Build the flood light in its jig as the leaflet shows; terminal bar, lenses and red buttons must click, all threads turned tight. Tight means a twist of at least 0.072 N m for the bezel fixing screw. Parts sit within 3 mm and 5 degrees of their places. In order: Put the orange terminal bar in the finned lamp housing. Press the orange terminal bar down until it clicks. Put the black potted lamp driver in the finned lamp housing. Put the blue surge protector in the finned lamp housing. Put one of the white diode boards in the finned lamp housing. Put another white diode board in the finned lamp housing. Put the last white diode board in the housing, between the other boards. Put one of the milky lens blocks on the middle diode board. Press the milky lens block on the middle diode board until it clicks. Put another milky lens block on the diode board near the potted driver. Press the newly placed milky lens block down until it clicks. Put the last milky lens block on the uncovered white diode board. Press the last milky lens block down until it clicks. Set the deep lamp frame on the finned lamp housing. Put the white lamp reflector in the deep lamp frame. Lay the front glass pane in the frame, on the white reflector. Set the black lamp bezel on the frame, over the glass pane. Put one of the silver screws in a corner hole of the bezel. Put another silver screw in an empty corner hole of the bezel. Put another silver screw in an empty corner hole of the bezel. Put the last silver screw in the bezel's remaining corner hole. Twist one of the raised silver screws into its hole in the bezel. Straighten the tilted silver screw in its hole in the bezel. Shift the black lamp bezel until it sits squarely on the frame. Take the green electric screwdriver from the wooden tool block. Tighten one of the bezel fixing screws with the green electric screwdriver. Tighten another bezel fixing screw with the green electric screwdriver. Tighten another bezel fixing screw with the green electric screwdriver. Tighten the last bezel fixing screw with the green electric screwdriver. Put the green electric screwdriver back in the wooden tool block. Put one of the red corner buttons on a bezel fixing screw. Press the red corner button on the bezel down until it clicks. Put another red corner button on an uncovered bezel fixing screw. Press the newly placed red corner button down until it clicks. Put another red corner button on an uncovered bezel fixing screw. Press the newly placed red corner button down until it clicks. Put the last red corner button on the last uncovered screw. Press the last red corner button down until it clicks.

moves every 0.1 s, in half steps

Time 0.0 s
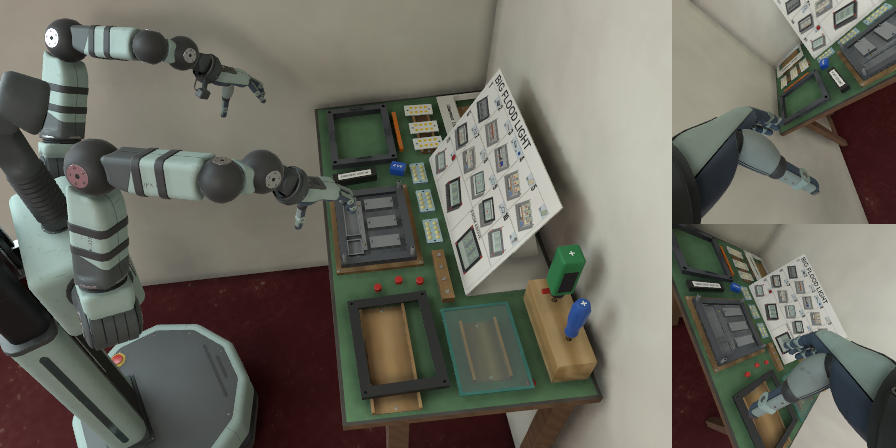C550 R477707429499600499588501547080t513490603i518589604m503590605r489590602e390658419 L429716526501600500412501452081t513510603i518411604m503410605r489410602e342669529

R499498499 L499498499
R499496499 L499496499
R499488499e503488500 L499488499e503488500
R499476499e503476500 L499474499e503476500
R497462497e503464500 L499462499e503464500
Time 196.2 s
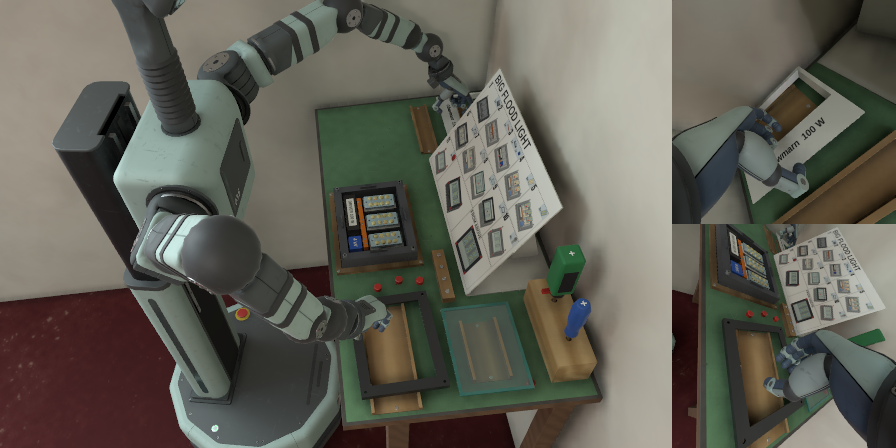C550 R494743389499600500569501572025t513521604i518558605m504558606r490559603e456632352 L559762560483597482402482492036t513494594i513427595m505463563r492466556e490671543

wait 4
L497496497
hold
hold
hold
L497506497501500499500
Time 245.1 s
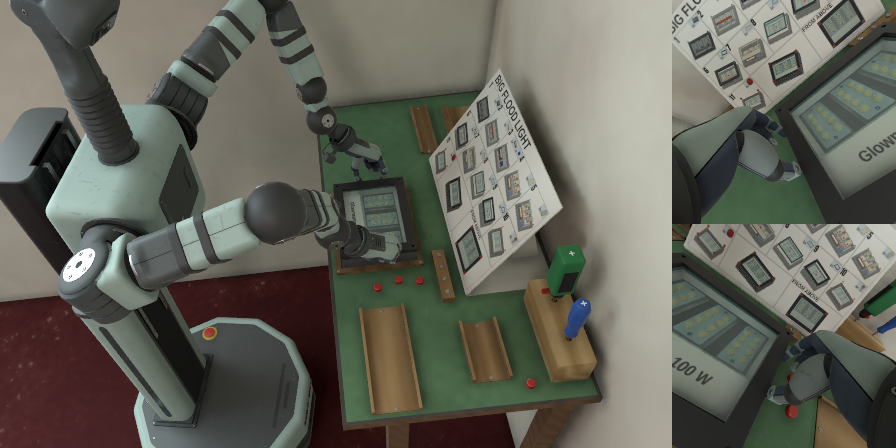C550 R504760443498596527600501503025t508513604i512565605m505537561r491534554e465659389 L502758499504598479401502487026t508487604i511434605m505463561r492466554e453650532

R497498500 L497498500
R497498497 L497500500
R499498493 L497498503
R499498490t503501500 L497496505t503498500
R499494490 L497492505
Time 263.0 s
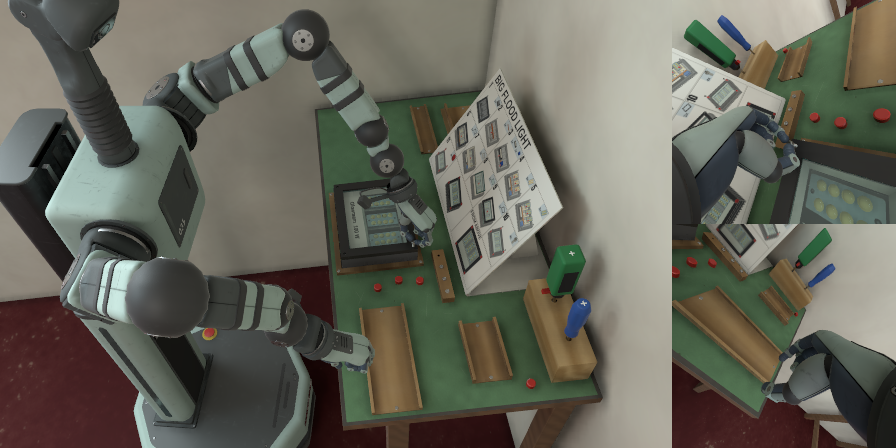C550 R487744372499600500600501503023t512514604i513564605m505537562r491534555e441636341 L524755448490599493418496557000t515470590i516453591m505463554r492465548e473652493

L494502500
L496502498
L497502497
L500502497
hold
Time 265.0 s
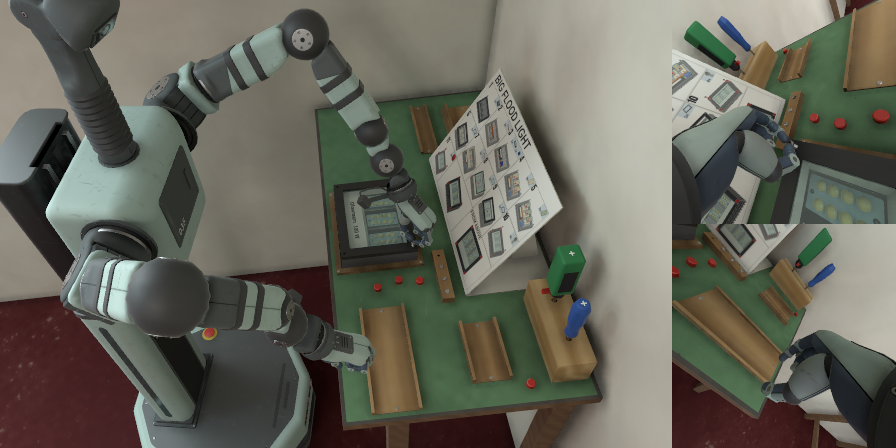C550 R488744372499600500600501503023t512514604i513564605m505537562r491534555e441636341 L524755448490599493418496557000t515469591i516453591m505463554r492465548e473652493

hold
hold
hold
L499498501498500491500
L497496503497500484500
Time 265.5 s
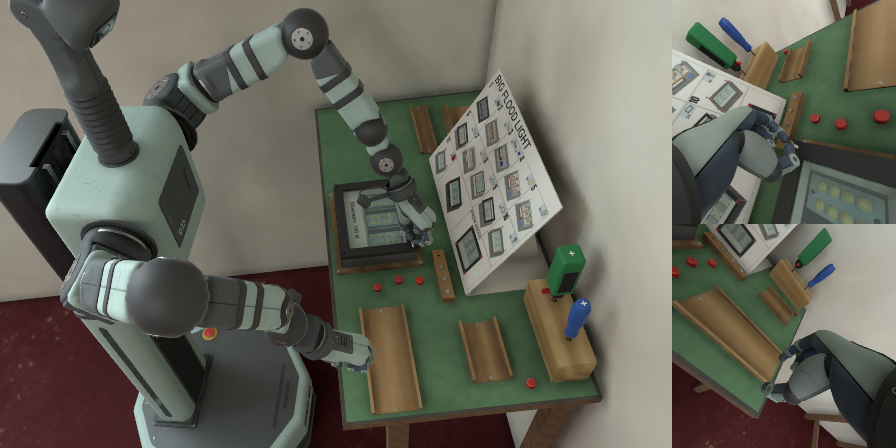C550 R488744372499600500600501503023t512514604i513564605m505537562r491534555e441636341 L524755448492599492418498557000t515469591i516453591m505463554r492465548e473652493

L497496505498498486500
L497498503
L497500500499500499500
L499502499
hold
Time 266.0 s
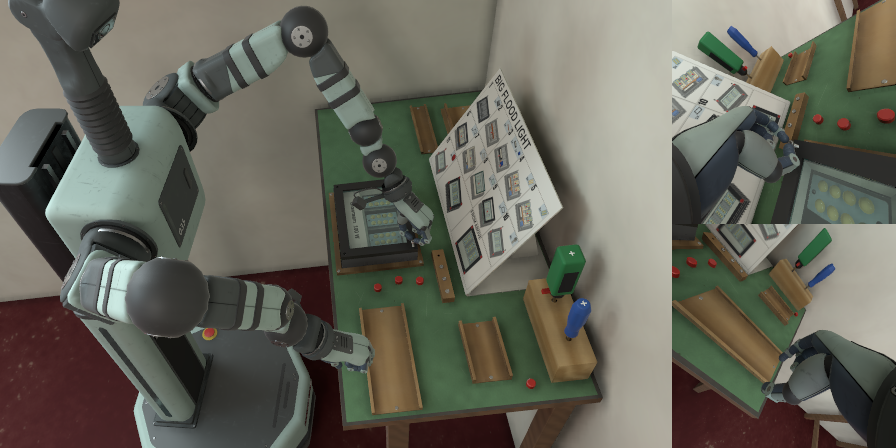C550 R487744372499600500600501503023t512514604i513564605m505537562r491534555e441636341 L524754448498600491418504557000t515469591i516453591m505463554r492465548e473652495

L499502501
L497504500
hold
hold
L499500501
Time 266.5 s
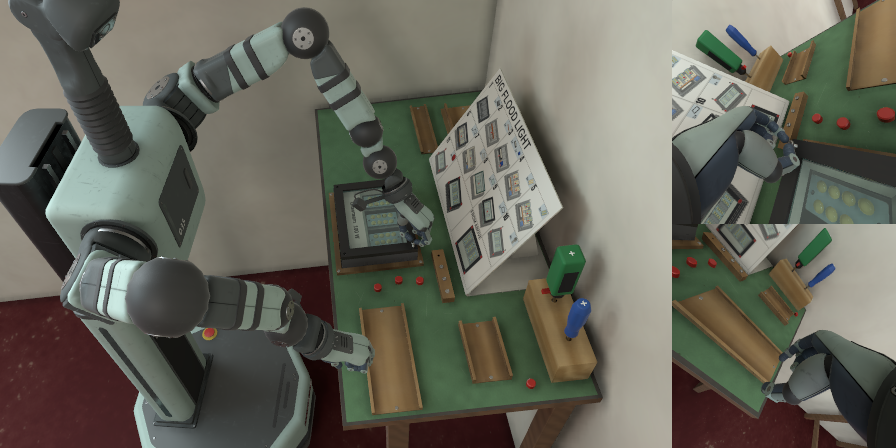C550 R488744372499600500600501503023t512514604i513564605m505537562r491534555e441636341 L524755448498600491418504557000t515469591i516453592m505463554r492465548e473652494

hold
hold
L499496501i500503499r500499500
Lt500499500i500501500r500499500
L497496500t500501500i500499500r500501500
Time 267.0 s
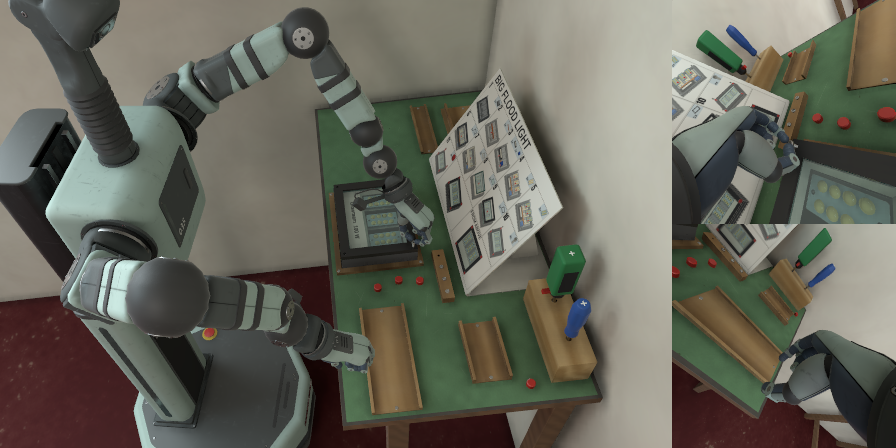C550 R488744372499600500600501503023t512514604i513564605m505537562r491534555e441636341 L524755448498600491418504557000t515469591i515453592m505463554r492464548e473652494

L497496500r500501500
L497494500t500502500i500498500
L499492501t500504500i499495500m500500503r500500503
L499488501t500506500i499493500m500500505r500501505
L500484500m500501506
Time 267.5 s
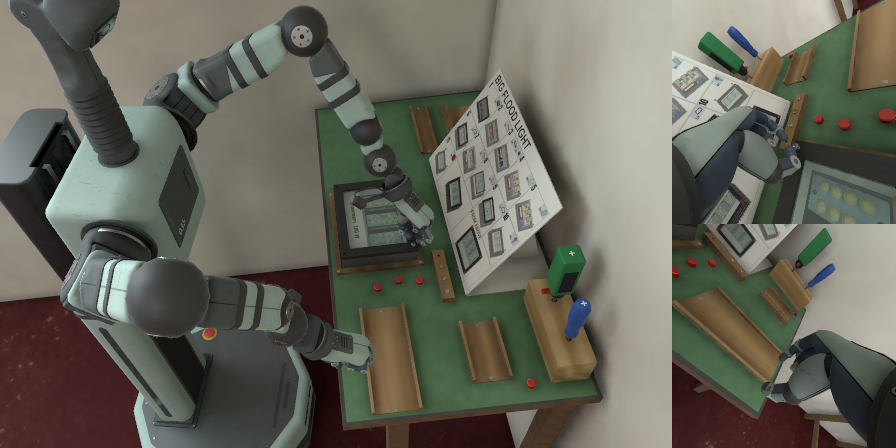C550 R488744372499600500600501503023t512514604i513564605m505537562r491534555e441636341 L524754448498600491418504557005t515473591i515448592m505463557r492466551e472651495

L512480492501500499500m500500505r500500504
L527482482504500499500
L540496470507502499500r500500502
L549516465509502498500
L547532466507500496500
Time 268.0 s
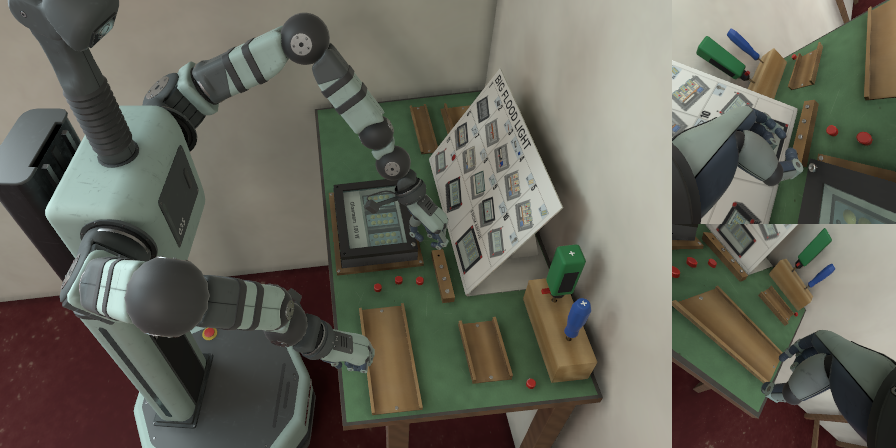C550 R487744372499600500600501503023t512514604i513564605m505537562r491534555e441636341 L532752443499600495418502558009t515476591i515445592m505463562r492466555e474653487

L537542475506500498500
L525538483504500496500
L515530490503500497500
L504520496
L500514500
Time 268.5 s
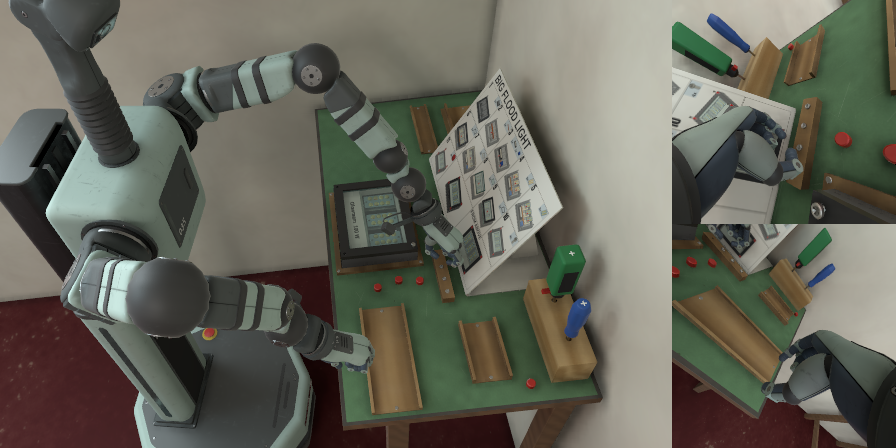C550 R488744372499600500600501503023t512514604i513564605m505537562r491534555e441636341 L539761439500600499418501558010t515476591i515445592m505463562r492466555e477663481

L499506501
L499502501
hold
hold
hold
L496506501
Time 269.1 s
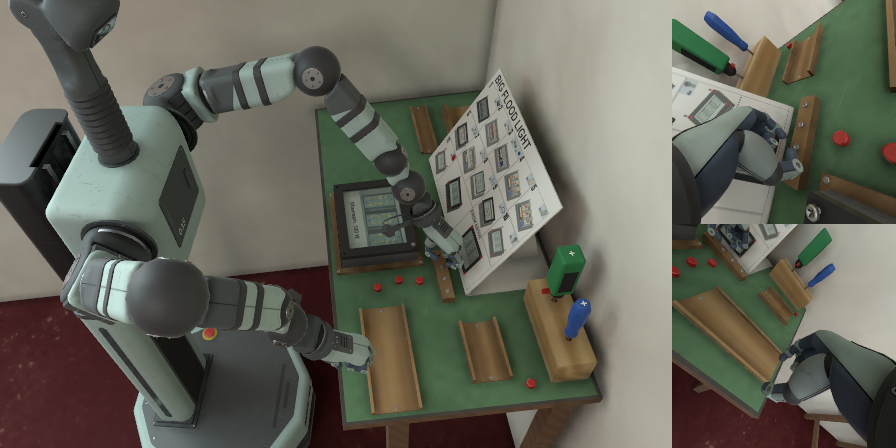C550 R488744372499600500600501503023t512514604i513564605m505537562r491534555e441636341 L539763439501600499418501558010t515476591i515445592m505463562r492466555e477664481

L496512501
L499516501
L499514501501500499500
L499510501
L499508501
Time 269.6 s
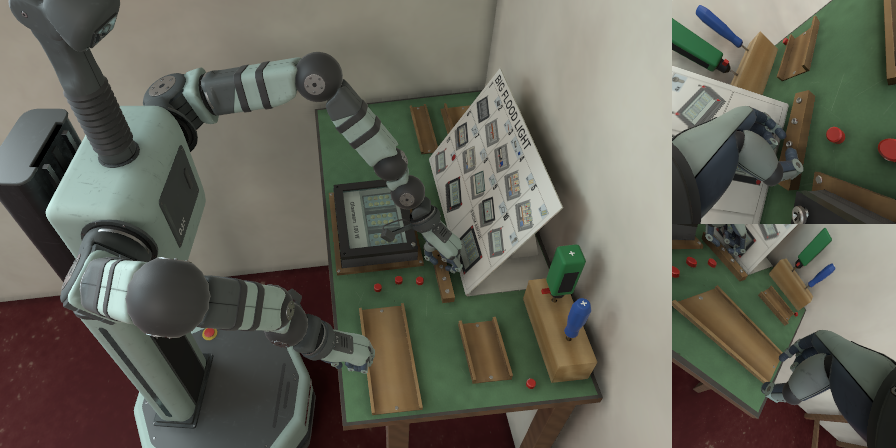C550 R488744372499600500600501503023t512514604i513564605m505537562r491534555e441636341 L539766439501600499418501558010t515476591i515445592m505463562r492466555e478666480

L499506501
hold
hold
Lt500497500i500503500
Lt500495500i500505500
hold
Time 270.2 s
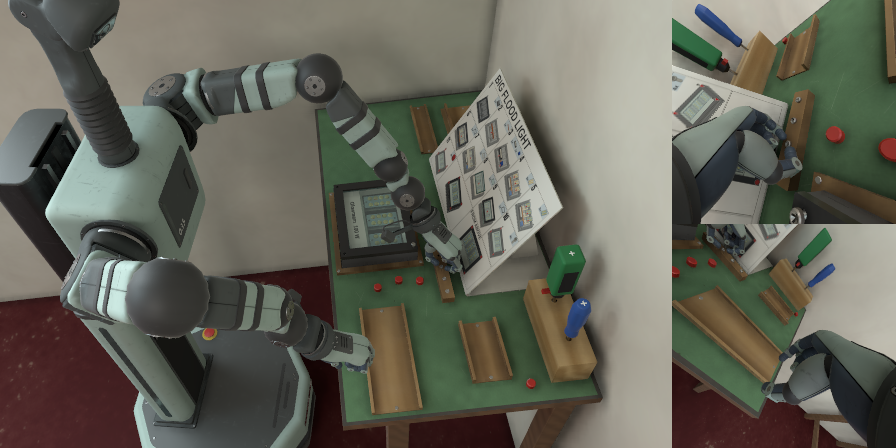C550 R487744372499600500600501503023t512514604i513564605m505537562r491534555e441636341 L539767439501600499418501558005t515473590i515448591m505463562r492466555e478667480

Li501504501
Li501504501
Li501504500
L496502501t500498500i499500500
Lt500496500i499499500
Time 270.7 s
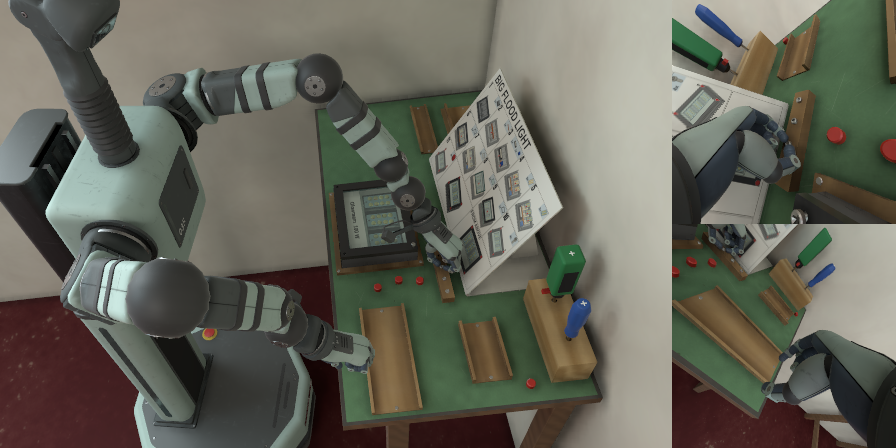C550 R488744372499600500600501503023t512514604i513564605m505537562r491534555e441636341 L539767438501600499418502558001t515470590i515451591m506463562r492466555e478667480

Lt500499500
Lt500500499i500503499
Lt500499498i501506498m500500497r500500498
hold
Lt501497499i501504499r500500497
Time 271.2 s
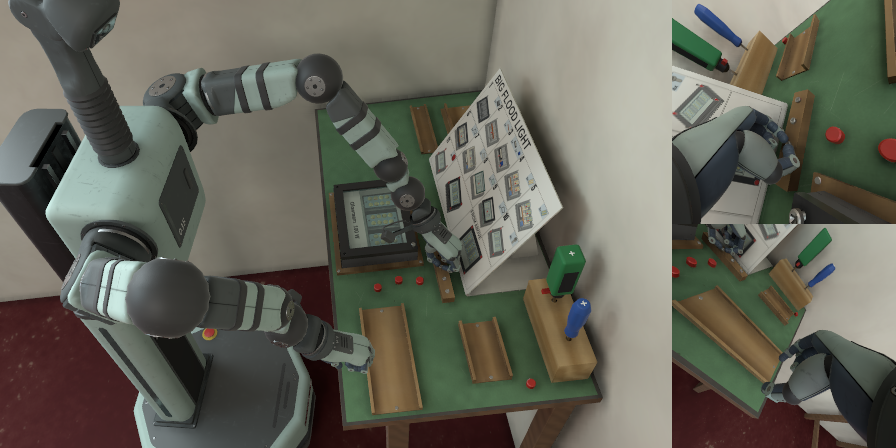C550 R488744372499600500600501503023t512514604i513564605m505537562r491534555e441636341 L539767438501600499418501558000t514470590i516453591m506463560r492466554e478667480

Lm500500497
Lr500500498
Lm500500497r500500498
Lt500497499m500500497r500500498
L499500501
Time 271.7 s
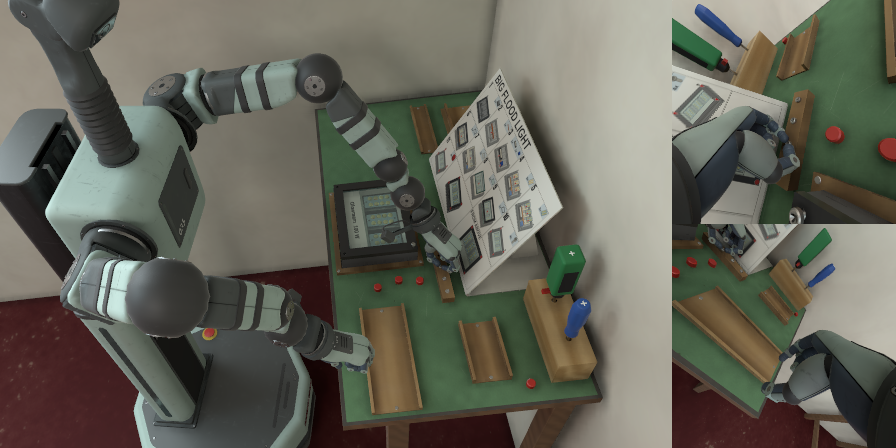C550 R487744372499600500600501503023t512514604i513564605m505537562r491534555e441636341 L539767439501600499418501558000t515470590i516453591m506463555r492466550e478667480

L499496501r500499498
L499492501
L499486501
L499482501
L499480501
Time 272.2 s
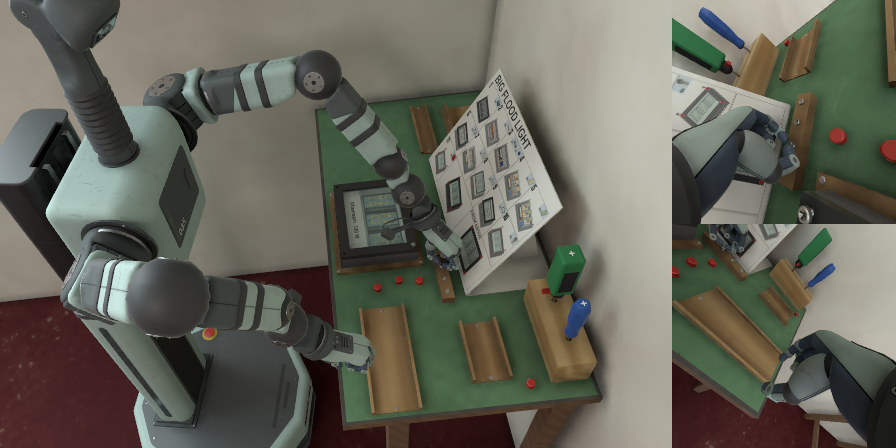C550 R488744372499600500600501503023t512514604i513564605m505537562r491534555e441636341 L539765439501600499418501558000t514470590i516453591m506463554r492465549e478665480

L497480503
L496480501
L495476507t501496499i500503499m500499500r499499499
L493468519
L485466546499500501500
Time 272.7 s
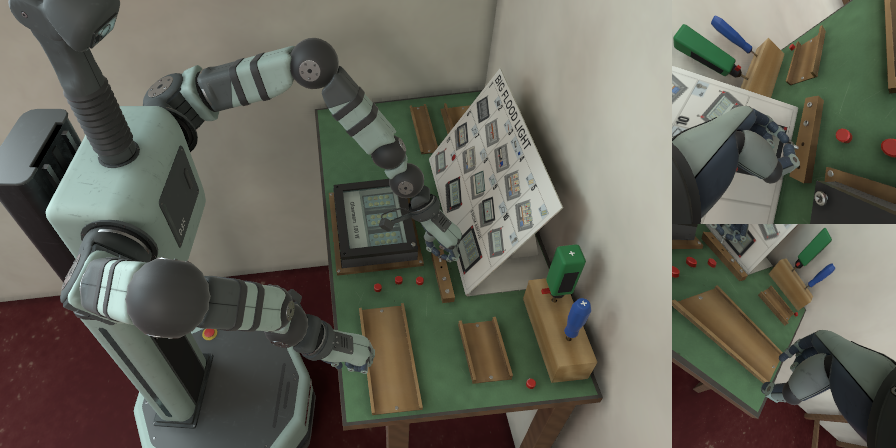C550 R488744372499600500600501503023t512514604i513564605m505537562r491534555e441636341 L538758441501600499418501558000t515470591i516453592m506462554r491464548e477660482

L476468575
L470472596498500504500t501496498i501504498e483466574
L467476604e480472580
L465480606498500504500
L464482607
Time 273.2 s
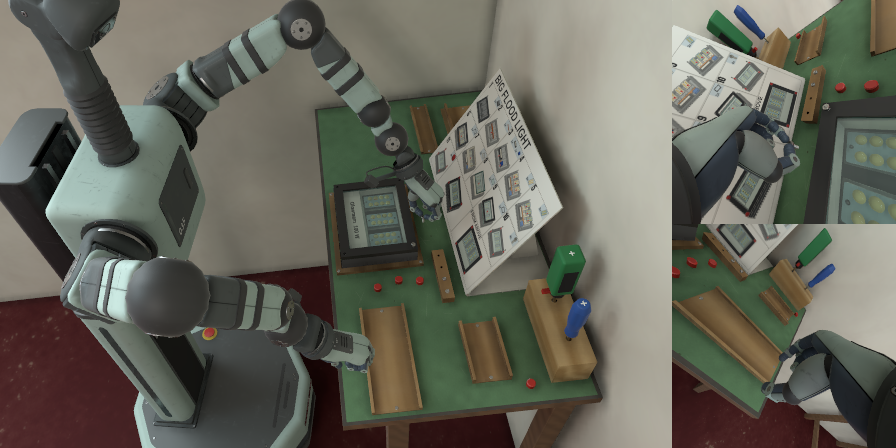C550 R488744372499600500600501503023t512514604i513564605m505537562r491534555e441636341 L530752466498600498418500558000t515470591i516453592m506462554r491464548e471651500

L465482606498500504500
L465482606
L465484606501500504500
L467488601501498504500
L472498583
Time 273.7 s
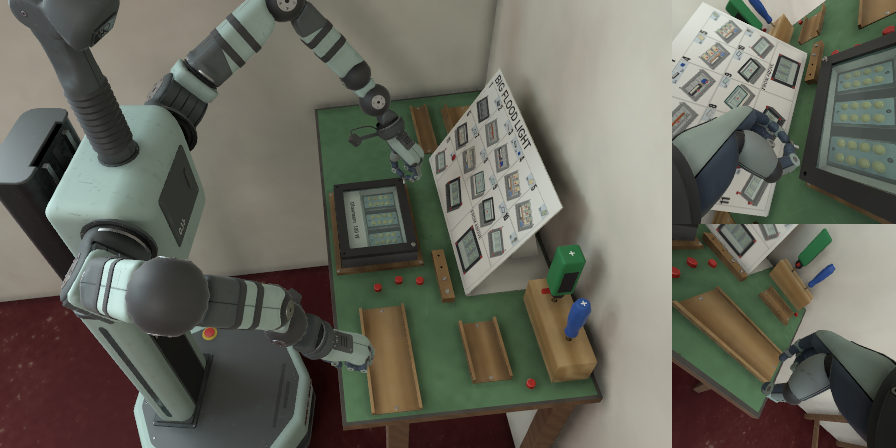C550 R487744372499600500600501503023t512514604i513564605m505537562r491534555e441636341 L522749493495600498418498557000t515470591i516453592m506462554r491464548e462646517

L480512558499500501500
L490520533
L495518512
L499510501
L499504499
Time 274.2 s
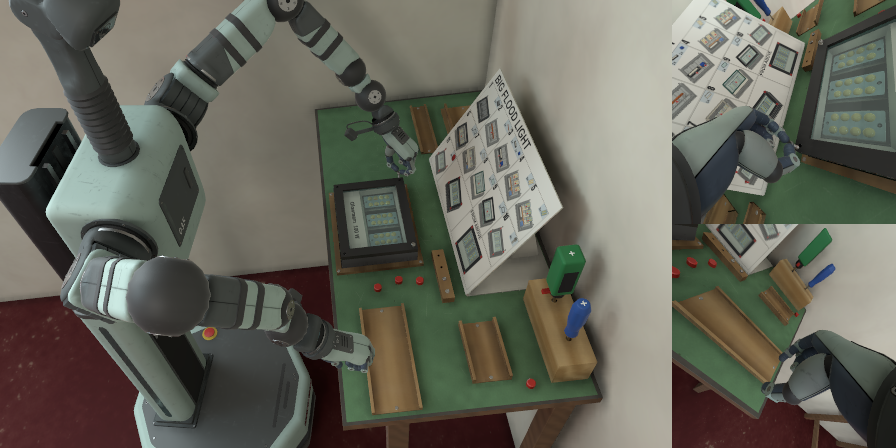C550 R488744372499600500600501503023t512514604i513564605m505537562r491534555e441636341 L520753499495600497418497557000t515470591i516453592m506462554r491464548e460649522

hold
hold
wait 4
L497498497
hold
hold
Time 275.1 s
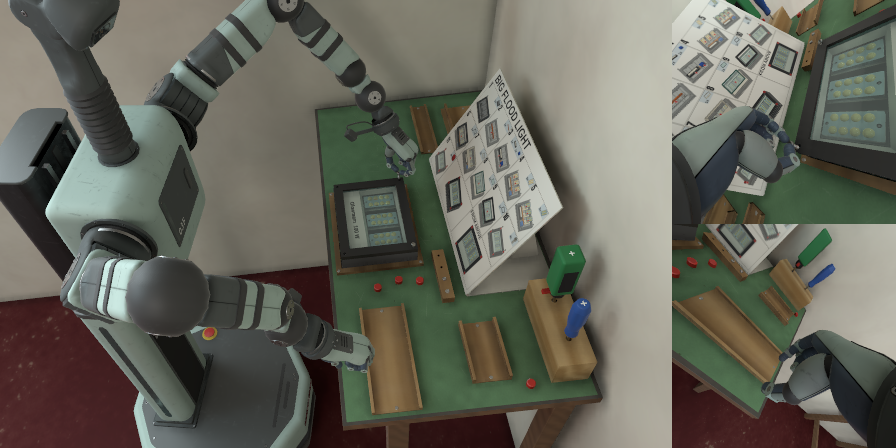C550 R488744372499600500600501503023t512514604i513564605m505537562r491534555e441636341 L520753499495600497418498557000t515470591i516453592m506462554r491464548e461649522

hold
L497498497494500500500
L497496497489500499500
L499498499490500498500
hold
hold
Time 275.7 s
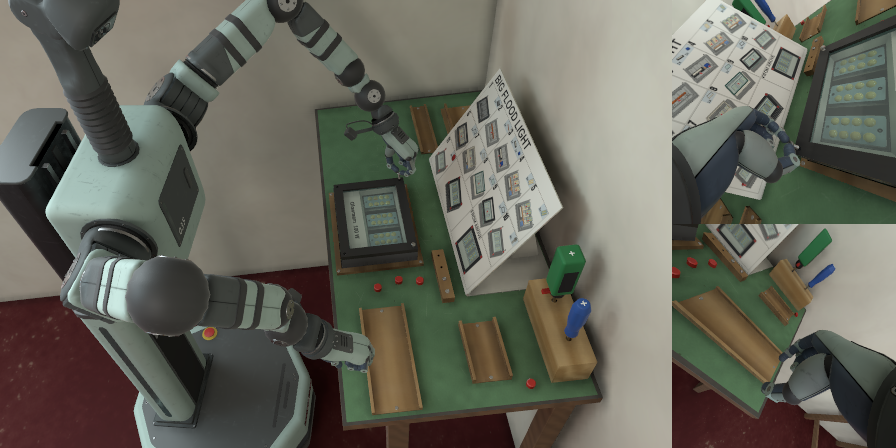C550 R488744373499600500600501503023t512514604i513564605m505537562r491534555e441636341 L520753498496600492418501557000t515470591i516453592m506462554r491464548e460651524

hold
hold
L496502501
hold
L499504501
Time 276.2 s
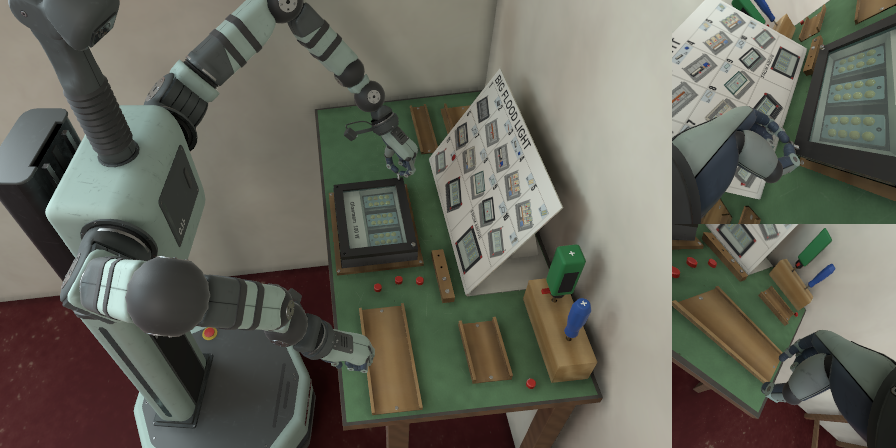C550 R488744372499600500600501503023t512514604i513564605m505537562r491534555e441636341 L520753498496600492418501557000t515470591i516453592m506462554r491464548e460651524

hold
L499502499
L496502498
L497502500
L497502500
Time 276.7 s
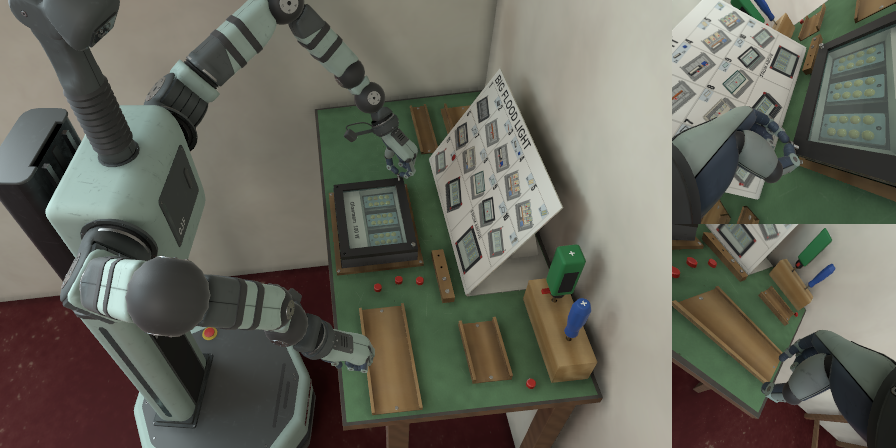C550 R488744372499600500600501503023t512514604i513564605m505537562r491534555e441636341 L520754498496600492418501557000t515470591i516453592m506462554r491464548e460652524

hold
hold
L497494500
L497488500
L499486499
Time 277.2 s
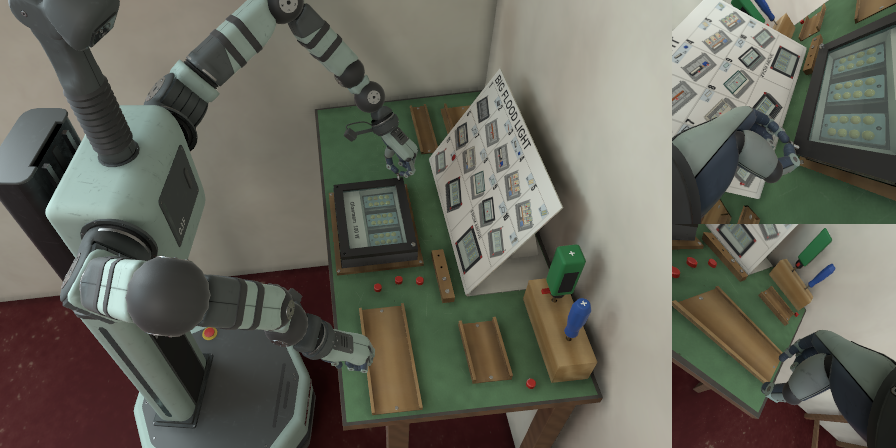C550 R488744372499600500600501503023t512514604i513564605m505537562r491534555e441636341 L520753498496600492418501557000t515470591i516453592m506462554r491464548e460651524

hold
hold
hold
hold
L497500500499500499500
L497502500
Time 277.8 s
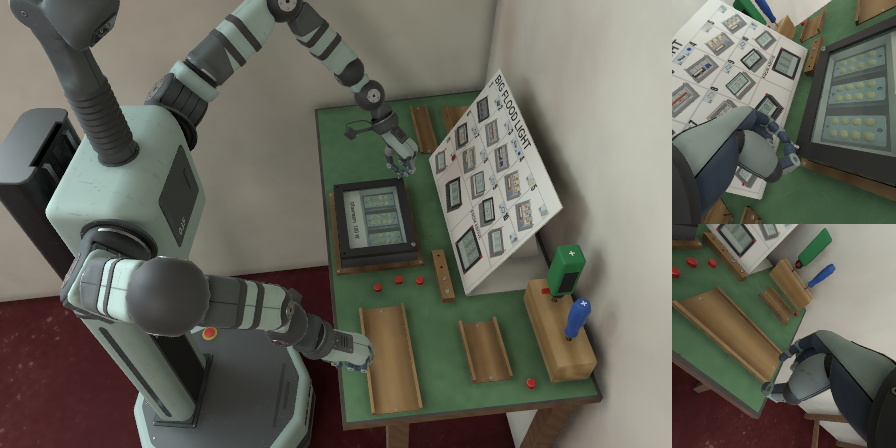C550 R488744372499600500600501503023t512514604i513564605m505537562r491534555e441636341 L520753498496600491418502557000t515470591i516453592m506462554r491464548e460651524

L497504500
L500502500
L499502499
L499502499
L499502499
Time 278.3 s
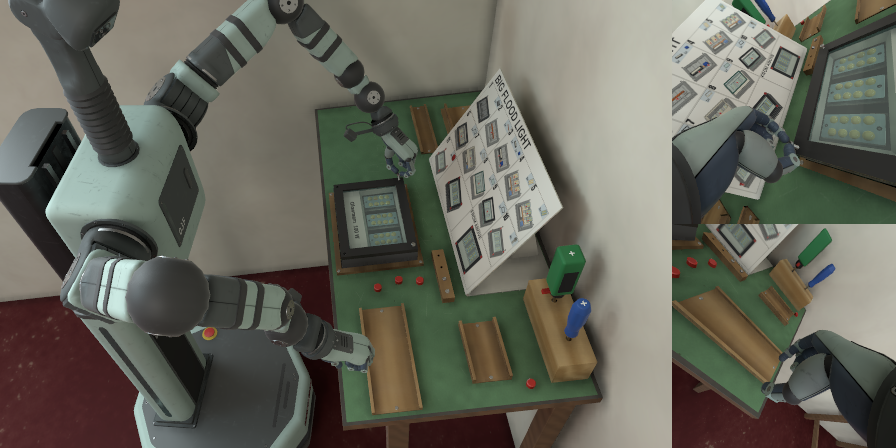C550 R488744372499600500600501503023t512514604i513564605m505537562r491534555e441636341 L520754498496600491418502557000t515470591i516453592m506462554r491464548e460652524

L499502499
hold
hold
L497498500
hold
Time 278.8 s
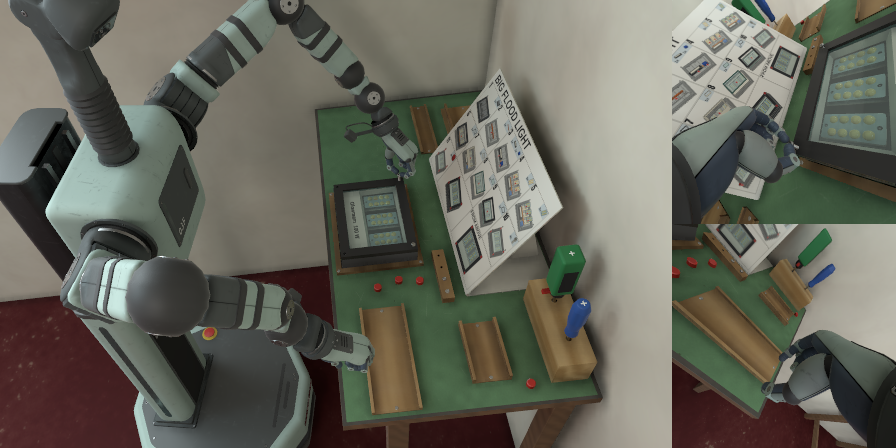C550 R488744372499600500600501503023t512514604i513564605m505537562r491534555e441636341 L520754498496600491418502557000t515470591i516453592m506462554r491464548e460652524

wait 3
L497500500
L497502500
L499504499
L499502499
L499502499
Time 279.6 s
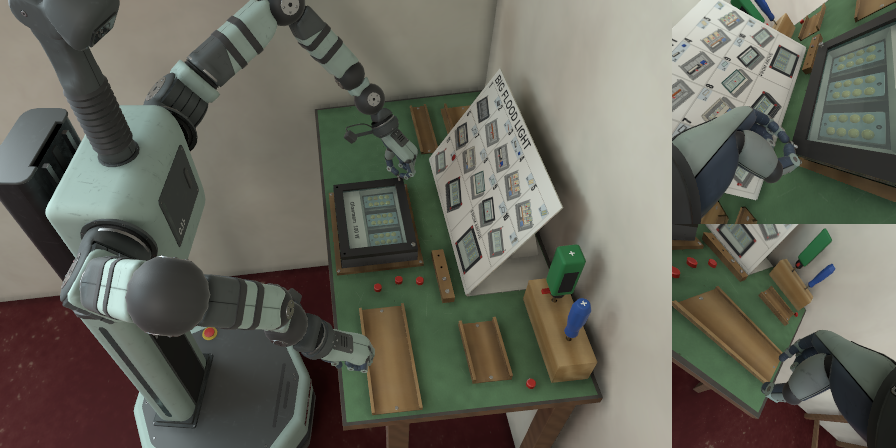C550 R488744372499600500600501503023t512514604i513564605m505537562r491534555e441636341 L520755498496600491418502557000t515470591i516453592m506462554r491464548e461653524

hold
L497500500
hold
hold
Lt500498499i500502499
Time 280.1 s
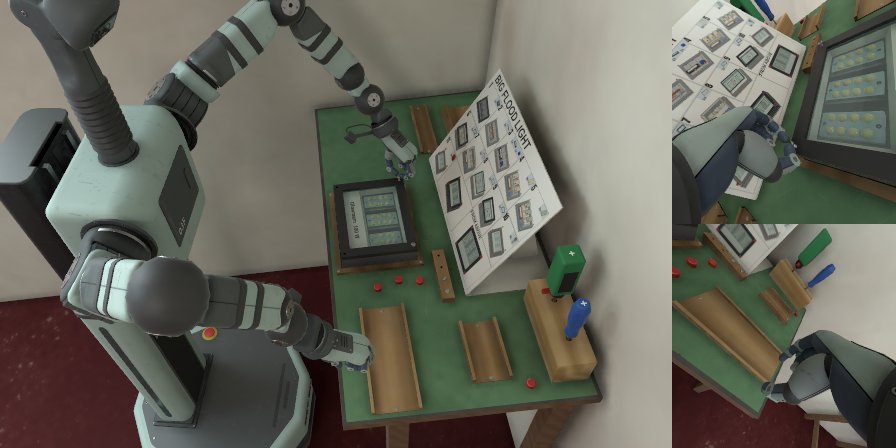C550 R488744372499600500600501503023t512514604i513564605m505537562r491534555e441636341 L520756498496600491418502557000t515470591i516453592m506462554r491464548e461653524

L499496499t500500499i500501500
Lt500501500i500499500
L499494499t500501500
L497494500t500502500i500498500
L497492500t500504500i499495500m500501503r500501503
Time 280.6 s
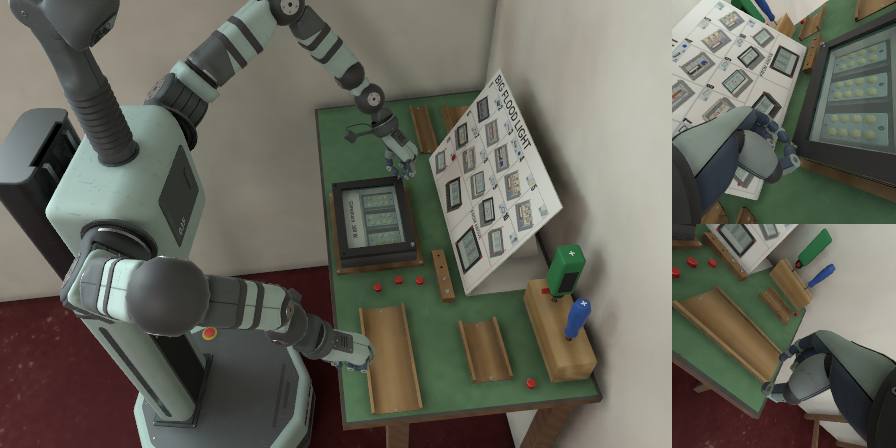C550 R488744372499600500600501503023t512514604i513564605m505537562r491534555e441636341 L520755498496600491418502557000t515470590i516452592m506462554r491464548e461653524

L497488500t500506500i499493500m500501505r501502505
L499484496t500504500m500501506r501502505
L504486478501500499500m500500505r500501504
L511492453r500500503
L518498427501500499500
